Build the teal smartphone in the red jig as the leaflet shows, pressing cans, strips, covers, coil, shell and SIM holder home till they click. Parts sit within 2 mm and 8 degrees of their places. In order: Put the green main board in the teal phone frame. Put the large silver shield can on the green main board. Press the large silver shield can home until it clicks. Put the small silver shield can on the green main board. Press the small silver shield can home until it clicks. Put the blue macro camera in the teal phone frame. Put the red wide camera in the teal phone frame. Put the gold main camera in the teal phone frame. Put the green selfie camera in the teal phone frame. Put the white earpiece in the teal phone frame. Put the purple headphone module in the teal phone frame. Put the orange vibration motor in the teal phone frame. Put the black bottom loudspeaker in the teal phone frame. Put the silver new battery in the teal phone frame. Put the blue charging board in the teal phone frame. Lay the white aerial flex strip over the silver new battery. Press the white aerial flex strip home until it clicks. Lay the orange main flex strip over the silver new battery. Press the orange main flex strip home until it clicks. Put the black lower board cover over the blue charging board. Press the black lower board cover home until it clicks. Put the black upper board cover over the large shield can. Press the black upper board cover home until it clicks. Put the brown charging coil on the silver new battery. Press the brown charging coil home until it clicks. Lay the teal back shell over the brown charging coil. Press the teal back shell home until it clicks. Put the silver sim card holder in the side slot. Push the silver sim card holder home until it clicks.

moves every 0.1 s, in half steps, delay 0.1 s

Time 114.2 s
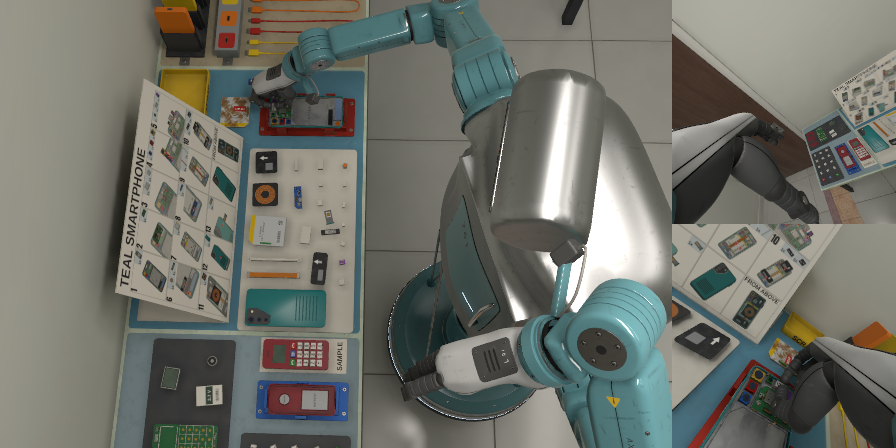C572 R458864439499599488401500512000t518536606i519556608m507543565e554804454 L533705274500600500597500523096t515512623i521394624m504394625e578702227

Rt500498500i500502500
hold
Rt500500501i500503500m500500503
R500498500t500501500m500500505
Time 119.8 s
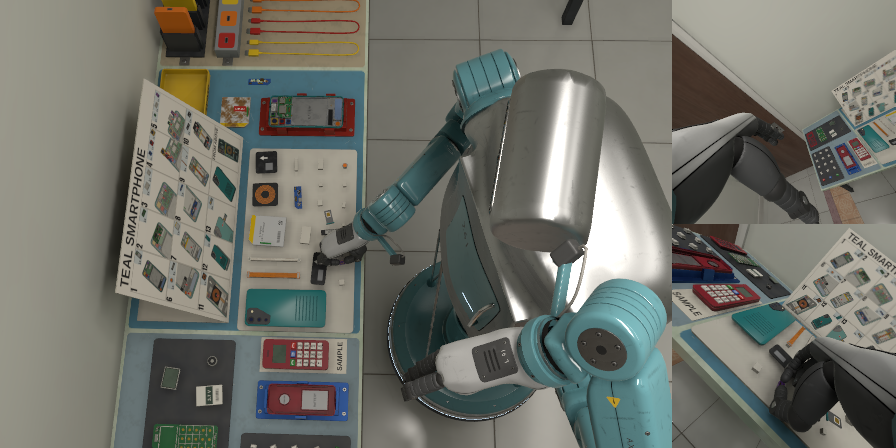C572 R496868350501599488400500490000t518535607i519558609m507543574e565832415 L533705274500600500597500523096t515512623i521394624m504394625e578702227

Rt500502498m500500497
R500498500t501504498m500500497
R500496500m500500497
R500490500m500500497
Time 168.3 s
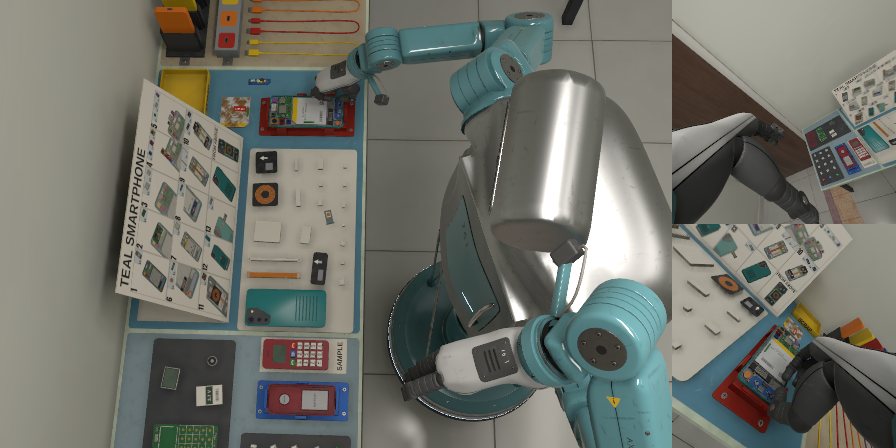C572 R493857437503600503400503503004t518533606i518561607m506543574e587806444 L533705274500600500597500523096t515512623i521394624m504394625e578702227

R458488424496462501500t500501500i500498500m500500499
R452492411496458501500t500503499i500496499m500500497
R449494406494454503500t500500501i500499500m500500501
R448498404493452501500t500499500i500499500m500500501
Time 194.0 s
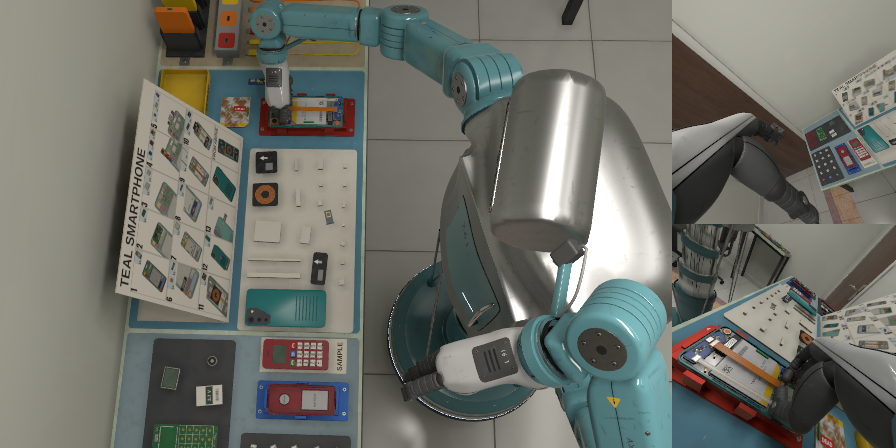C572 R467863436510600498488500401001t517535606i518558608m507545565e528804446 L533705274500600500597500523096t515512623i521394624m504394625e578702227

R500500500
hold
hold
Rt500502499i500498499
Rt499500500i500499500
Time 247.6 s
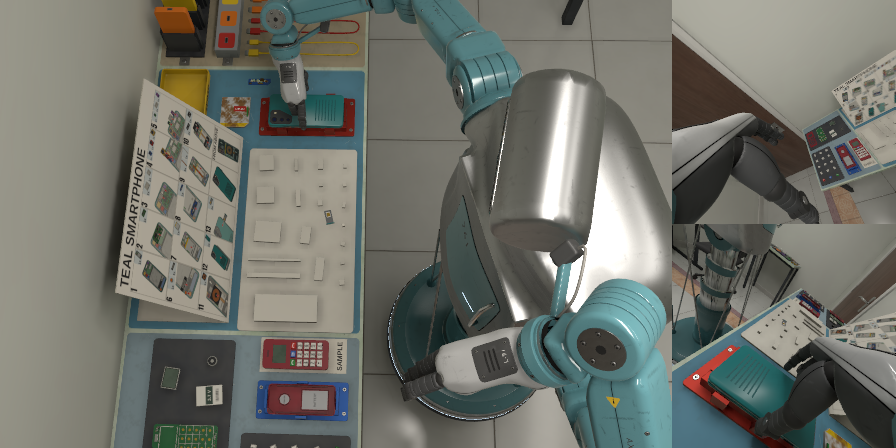C572 R476857436513599499497500400054t515500625i515594625m506544570e534788458 L533705274500600500597500523096t515512623i521394624m504394625e578702227

hold
Rm500500502
Rt500504500i500495498
R500502500t500507496i500489489
R500504500t500510488i501487483
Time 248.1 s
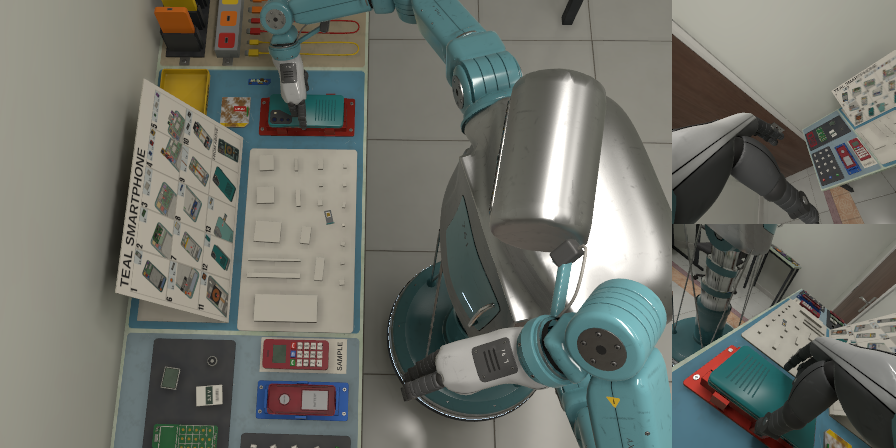C572 R476857436512599499497500400050t515502625i515589624m506544574e534788458 L533705274500600500597500523096t515512623i521394624m504394625e578702227

R500506500t501512483i502490486
R500508500t501509486i501497493
R500512500500502500500i500497498
R500512500t500501499i500500499
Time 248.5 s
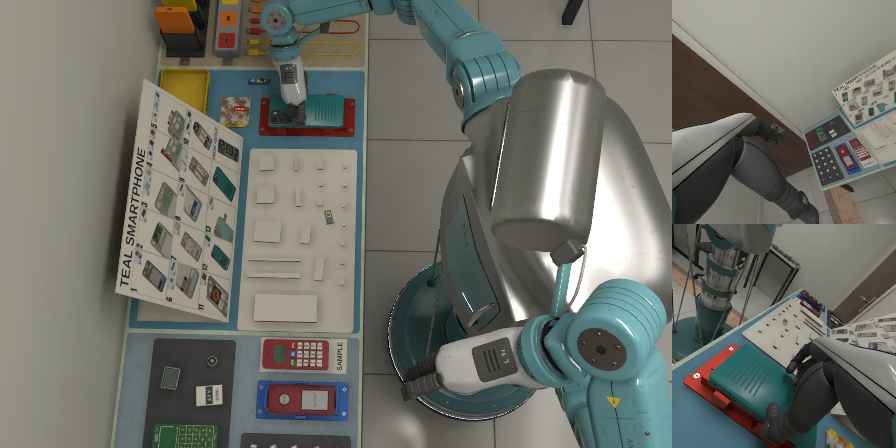C572 R476858436512599499497500400029t516516608i516577608m506544574e534789458 L533705274500600500597500523096t515512623i521394624m504394625e578702227

R500512500t500504499i501495499m500500499
R500510500t500501500i500499500m500500501
R500508500
R500506500
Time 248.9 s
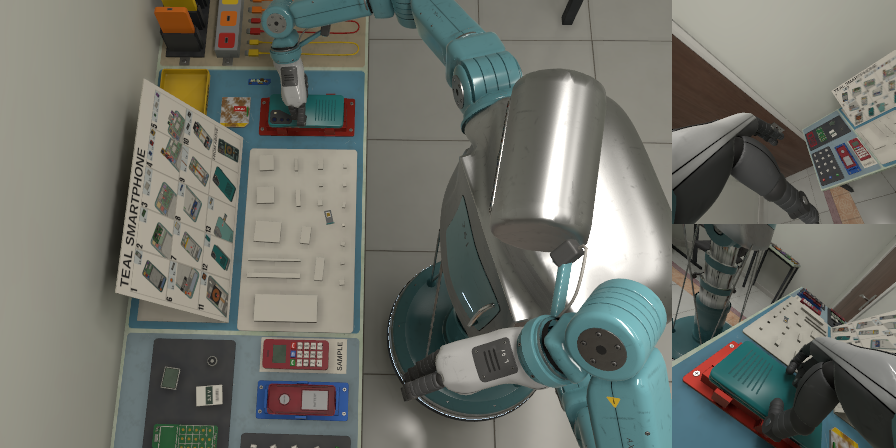C572 R476861436512599499496500400025t516519607i517574607m506544574e534791457 L533705274500600500597500523096t515512623i521394624m504394625e578702227

R501506499
Rm500500499
R500502500
R500504500
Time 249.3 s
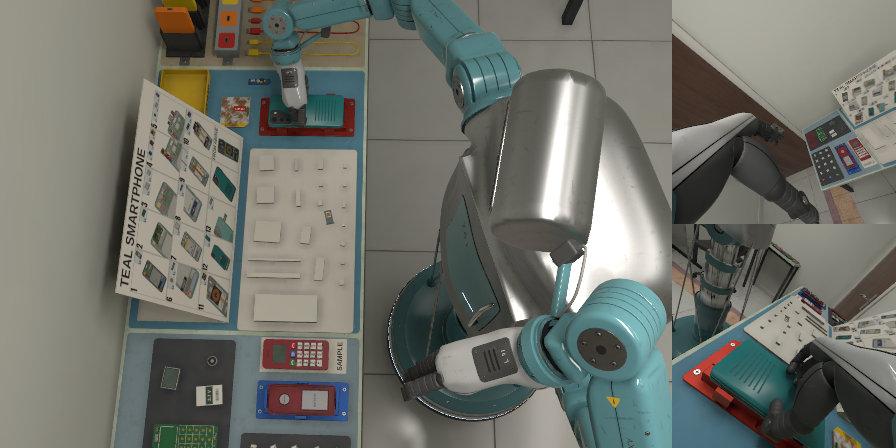C572 R476862435512599499496500400026t516518607i516575608m506544574e534791457 L533705274500600500597500523096t515512623i521394624m504394625e578702227

R500508500
R500510500
R500514500
R501520501501500499500t499500500
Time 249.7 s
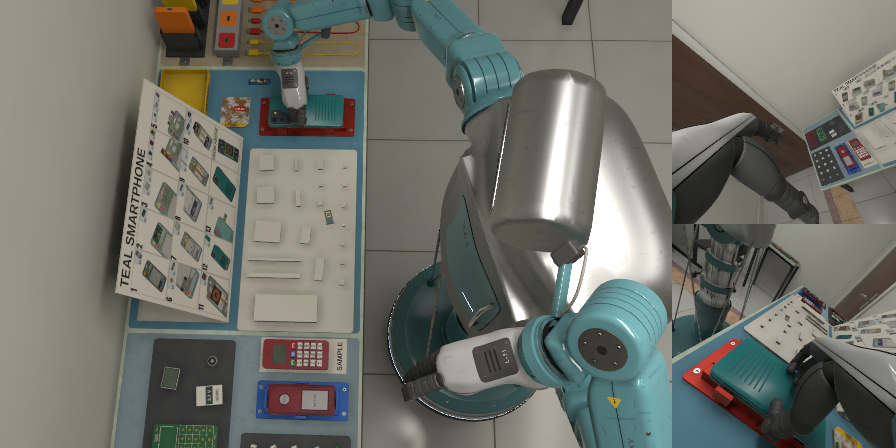C572 R476862435512599499496500400026t517518606i516575607m506544574e533792456 L533705274500600500597500523096t515512623i521394624m504394625e578702227

R501524501
R503528500500500500500t499500500
R503532500
R503532500
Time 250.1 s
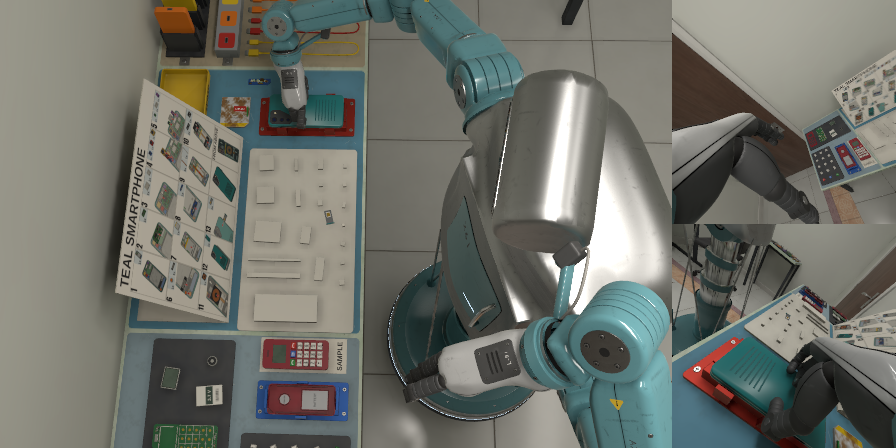C572 R476863436511599500496501400026t517519606i517575607m506544574e533792456 L534705273500600500597500523096t515512623i521394624m504394625e578702226

Rt498499501
R504522499i499500502
R504504499t497499501
R503492497t497499501i499501503
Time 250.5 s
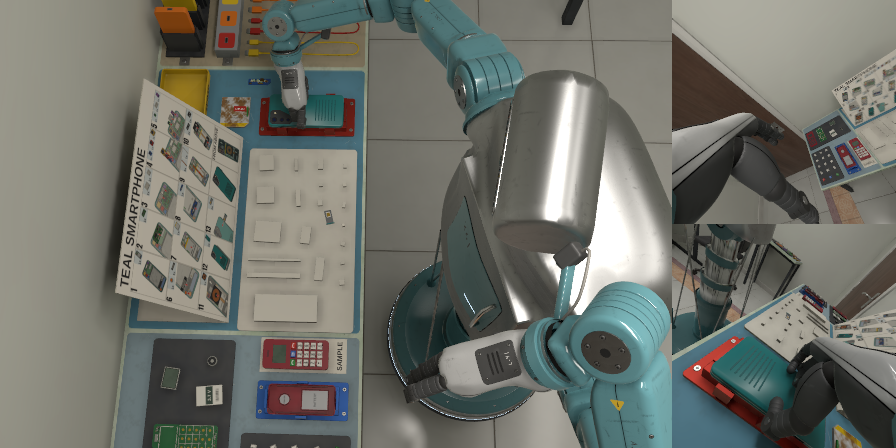C572 R476863436512599500496501400026t517519606i516575607m506544574e534792457 L533705273500600500597500523096t515512623i521394624m504394625e578702226

R501488499
R501482499t501500500
R501476499i500499499
R500476500e501478510
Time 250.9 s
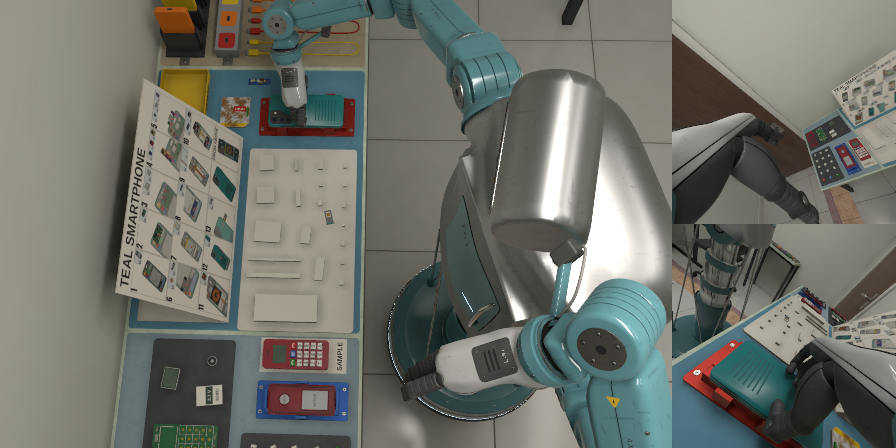C572 R476860435512599500496500400027t515518607i516576609m506544574e534789458 L533705274500600500597500523096t515512623i521394624m504394625e578702227

R499484501
R500490500i500500499
R500496500
hold
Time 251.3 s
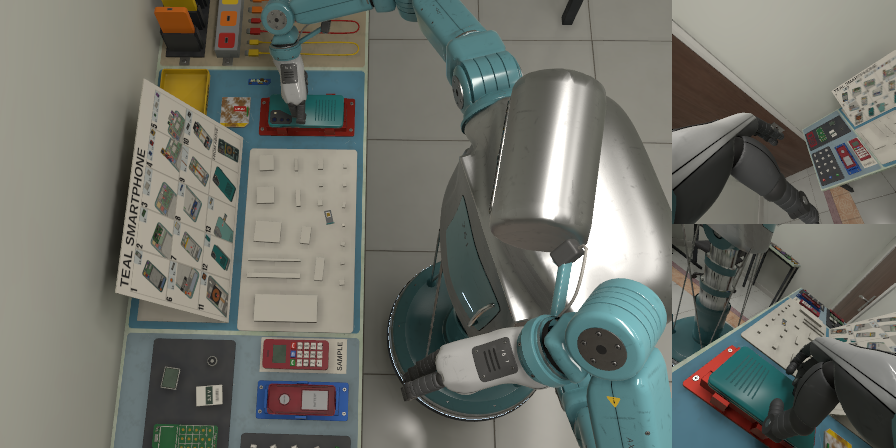C572 R476857435512599500496500400027t516518607i516575608m506544574e534787459 L533705274500600500597500523096t515512623i521394624m504394625e578702227

hold
hold
R502492493500492500500t500503500i500497500
R504484483500482500500t501509499i501492500
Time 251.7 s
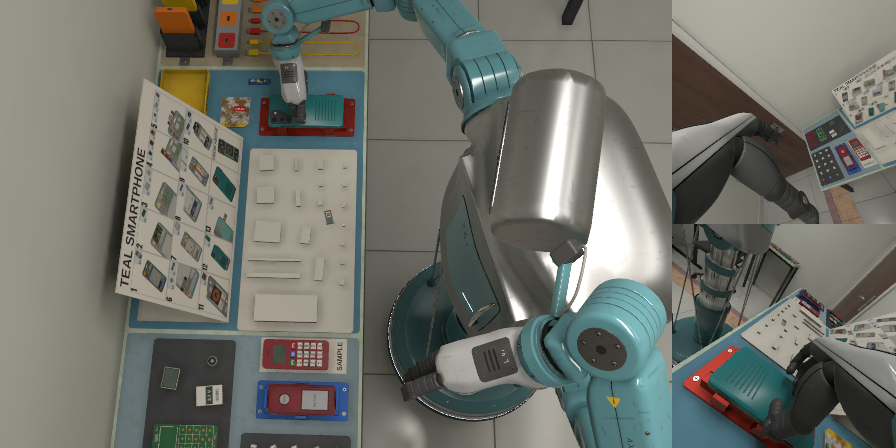C572 R476856435512599500498500400026t516519607i516575608m506544574e534787459 L533705274500600500597500523096t515512623i521394624m504394625e578702227

R506484465500470500500t501512499i501488500
R511488444500460500500t501509500i501490500
R516492426501448499500i501495500
R520498412500438497500t500502500i500499500
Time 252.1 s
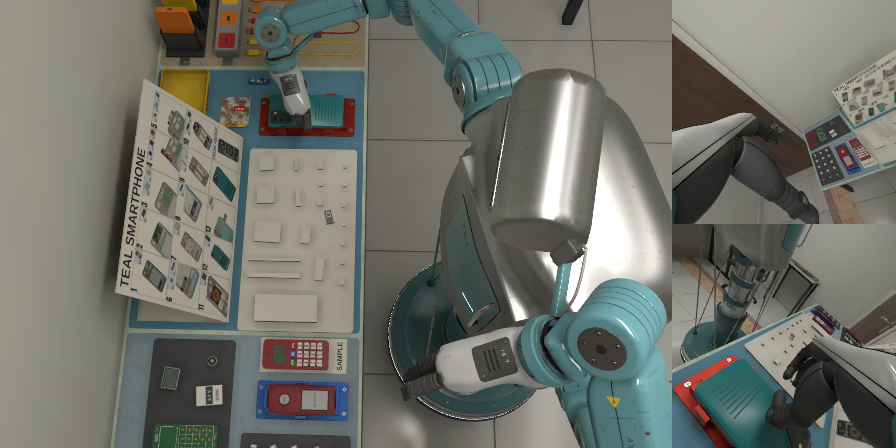C572 R479853424512599504527501404008t517530607i518563608m506544574e530790456 L533705274500600500597500523096t515512623i521394624m504394625e578702227

R520504406499434499500t499495499i500497499
R520506406499434499500t500497500i500499500
R521510408500434500500t500503500i500499500
R521512408500434500500t500502499i500499499e447524445
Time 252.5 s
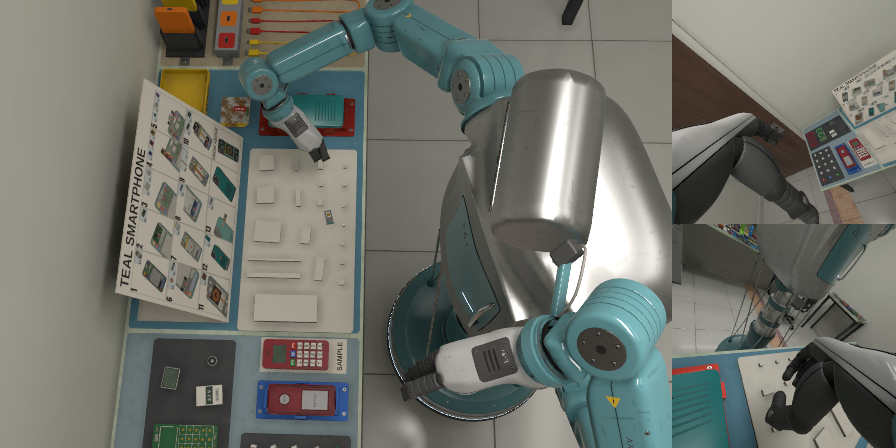C572 R483854404509599509569500428009t517529606i518562608m506544574e521799445 L533705274500600500597500523096t515512623i521394624m504394625e578702227

R521516408499434499500t500501500i500500501e439508445
R520518409499436499500i500499500e438500440
R520520415499440499500t501503499i501497499m500500499e439498436
R518522422499444499500t501501500i500499500m500500501e445496434
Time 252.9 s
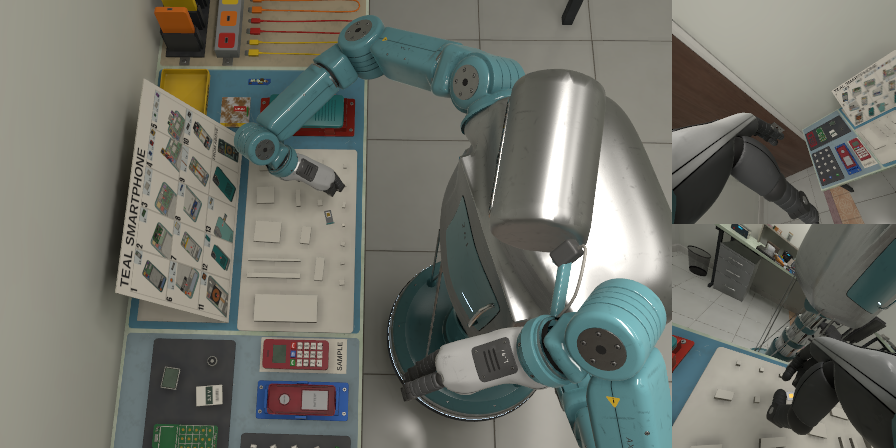C572 R486858385504599512595500468007t517530606i518561607m506544574e508800433 L533705274500600500597500523096t515512623i521394624m504394625e578702227

R516522434500450500500t500503499i500498499m500500499e456500437
R514522447500458500500t500501501i499502501m500500501e464498443
R510524461499468499500e477502454
R507522472500476500500
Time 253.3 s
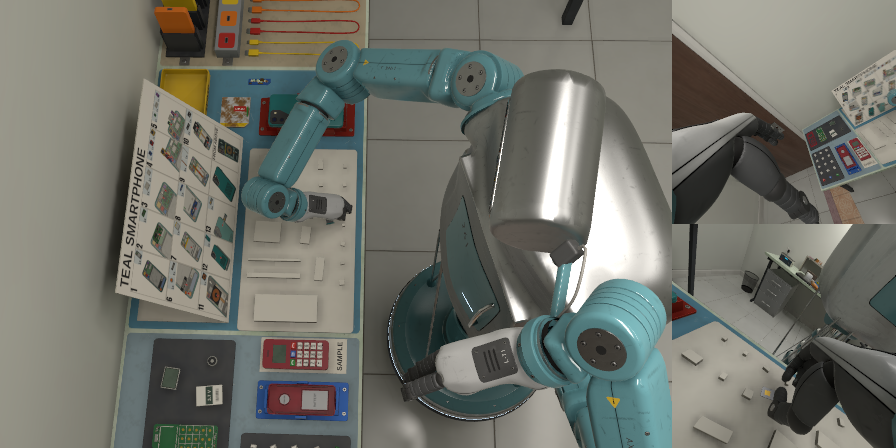C572 R489863373500599512600500500005t518532606i518561608m506543574e500800421 L533705274500600500597500523096t515512623i521394624m504394625e578702227

R505516485500484500500
R502510493500490500500e493498490
Re494494497
R500502500
